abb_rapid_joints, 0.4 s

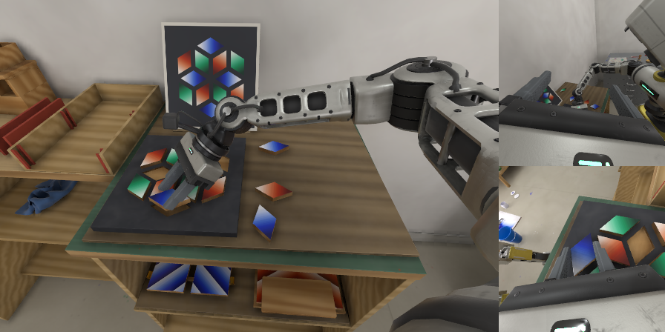R joints 84 38 -100 93 -55 42 -58, 461 -14 64, -3 74 -67, 100 4 0, 42. L joints 75 42 -13 88 -47 86 -47, 403 184 503, -3 -100 -7, -93 5 -37, 110. Torso joints 410. Base. Head -25 43. Camera 115 -34 429, 66 -31 -68, -42 -91 0
T_ROB_R: MoveAbsJ [83.6,38.0,-99.9,92.9,-55.0,42.3,-58.3], vmax, fine, tool0;
T_ROB_R: g_MoveTo 41.8;
T_ROB_L: MoveAbsJ [75.1,42.0,-13.0,87.7,-47.3,86.3,-46.9], vmax, fine, tool0;
T_ROB_L: g_MoveTo 110.0;
Set_torso [410.4];
Set_base [0.0,0.0,0.0];
Set_head [-24.8,43.1];

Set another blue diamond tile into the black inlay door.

T_ROB_R: MoveAbsJ [82.7,37.5,-99.8,92.2,-55.2,42.2,-59.3], vmax, fine, tool0;
T_ROB_R: g_MoveTo 31.8;
